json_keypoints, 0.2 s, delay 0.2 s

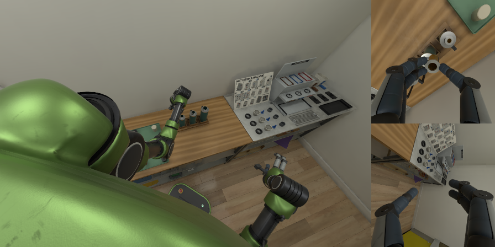R 460 -254 383, 89 -9 -45, 45 -4 89, 62, tips 0 -40 146, 12 39 147, -12 39 147. L 571 393 242, -1 -4 -100, 7 100 -4, 22, tips 0 20 146, 12 -20 147, -12 -18 147. Base. Head 31 58. Camera 93 36 1008, 46 27 -85, 51 -86 0
{"right": {"points": [353.4, -244.0, 436.8, 441.5, -252.6, 346.1, 478.3, -256.0, 419.0], "thumb": [0.0, -39.9, 145.6], "index": [11.5, 38.9, 146.7], "middle": [-11.5, 38.9, 146.7]}, "left": {"points": [571.5, 397.5, 362.0, 572.0, 413.9, 241.3, 569.3, 372.1, 242.9], "thumb": [0.0, 20.2, 145.6], "index": [11.5, -19.6, 147.0], "middle": [-11.5, -18.1, 146.8]}, "base": [0.0, 0.0, 0.000], "head": [0.533, 1.005]}

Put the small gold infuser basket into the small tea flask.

{"right": {"points": [353.4, -244.2, 436.7, 441.4, -252.7, 345.8, 478.4, -256.2, 419.2], "thumb": [0.0, -40.2, 145.7], "index": [11.5, 39.3, 146.7], "middle": [-11.5, 39.3, 146.7]}, "left": {"points": [602.1, 378.3, 350.4, 602.5, 386.4, 229.9, 601.0, 359.5, 231.1], "thumb": [0.0, 15.6, 144.3], "index": [11.5, -14.9, 145.7], "middle": [-11.5, -15.9, 145.8]}, "head": [0.531, 1.005]}
